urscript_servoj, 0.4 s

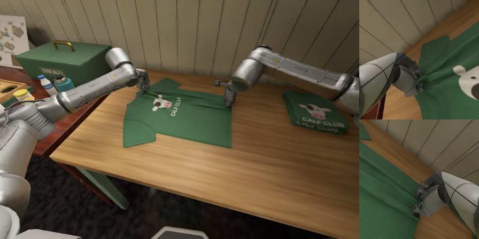R joints 73 51 -63 93 -128 76 -114, 701 -151 17, 2 0 -100, 99 -12 2, 23, tips 15 31 134, 25 70 135, 6 71 135, -11 69 131. L joints 53 53 -46 98 47 -70 44, 755 272 16, 3 0 -100, -99 12 -3, 20, tips 16 -34 133, 25 -70 135, 6 -71 135, -11 -69 131. Torso joints 563. Base. Head 7 46. Camera 134 10 463, 69 8 -72, 12 -99 0
servoj([1.2676, 0.8847, -1.0956, 1.6177, -2.2426, 1.3279, -1.9932]) # right
rq_move(198) # right
set_thumb([0.015, 0.031, 0.134]) # right
set_index([0.025, 0.070, 0.135]) # right
set_middle([0.006, 0.071, 0.135]) # right
set_ring([-0.011, 0.069, 0.131]) # right
servoj([0.9246, 0.9192, -0.8065, 1.7068, 0.8265, -1.2202, 0.7666]) # left
rq_move(205) # left
set_thumb([0.016, -0.034, 0.133]) # left
set_index([0.025, -0.070, 0.135]) # left
set_middle([0.006, -0.071, 0.135]) # left
set_ring([-0.011, -0.069, 0.131]) # left
set_torso([0.563])
set_base([0.000, 0.000, 0.0000])
set_head([0.1197, 0.7992])

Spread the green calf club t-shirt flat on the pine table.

servoj([1.2641, 0.8839, -1.0986, 1.6183, -2.2472, 1.3255, -1.9910]) # right
rq_move(255) # right
set_thumb([0.018, 0.060, 0.124]) # right
set_index([0.023, 0.054, 0.130]) # right
set_middle([0.006, 0.061, 0.132]) # right
set_ring([-0.011, 0.065, 0.131]) # right
servoj([0.9186, 0.9173, -0.8088, 1.7072, 0.8206, -1.2159, 0.7685]) # left
rq_move(255) # left
set_thumb([0.019, -0.061, 0.123]) # left
set_index([0.023, -0.054, 0.130]) # left
set_middle([0.006, -0.063, 0.132]) # left
set_ring([-0.011, -0.066, 0.131]) # left
